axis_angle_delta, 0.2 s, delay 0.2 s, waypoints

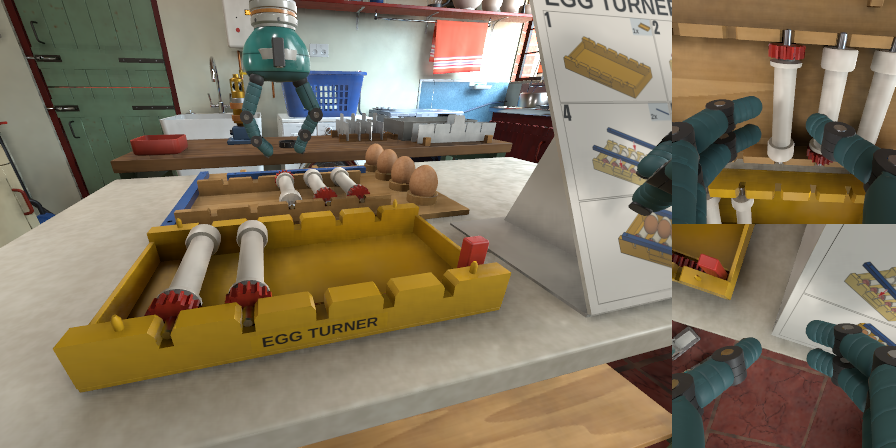R 428 -99 123, 32 23 -92, 83 -54 16, 32, tips 0 -25 145, 12 24 147, -12 24 146. L 567 276 100, -1 0 -100, 59 -81 0, 32, tips 0 25 145, 12 -24 147, -12 -24 147. Base. Head 22 25. Camera 187 35 170, 84 34 -42, 38 -93 0

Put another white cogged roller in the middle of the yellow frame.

right position: -0.1 0.0 -0.1; rotation: -0.78 -0.60 -0.17 0.3; gripper: 3.2; thumb: 0.0 0.0 0.0; index: 0.0 0.0 -0.1; middle: 0.0 0.0 0.0
left position: 0.0 0.0 -1.8; rotation: 0.31 -0.47 -0.83 0.3; gripper: 3.1; thumb: 0.0 0.0 0.0; index: 0.0 0.0 0.0; middle: 0.0 0.0 0.0
base: 0.0 0.0 0.0
head: -0.2 -0.1
